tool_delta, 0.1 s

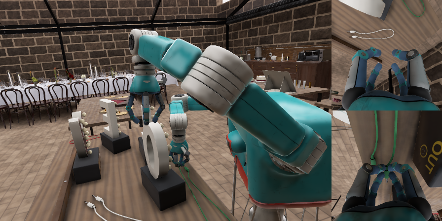R 24 495 850, -3 99 12, -90 -8 44, 12, tips 0 -11 122, 11 0 121, 0 14 122, -15 0 123. L -72 182 575, -7 99 -10, 99 8 15, 37, tips 0 25 123, 25 0 123, 0 -25 123, -25 0 123. Base. Camera 546, -2 27 96, 100 8 0

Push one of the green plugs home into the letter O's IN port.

R500500498500500500488t500508496i487500493m500484492r517500491 L500500500500500500501t500500500i500500500m500500500r500500500 B500500500
